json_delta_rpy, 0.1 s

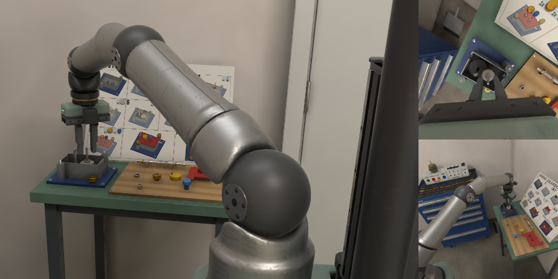R 447 -584 73, 0 0 -100, -83 -55 0, 23. Base. Camera 103 604 502, 2 -95 -31, -100 -4 4

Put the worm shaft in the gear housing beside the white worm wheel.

{"arm": {"position": {"x": -8.3, "y": -2.8, "z": 17.1}, "rotation": {"roll": -0.1, "pitch": -0.1, "yaw": 2.0}}}
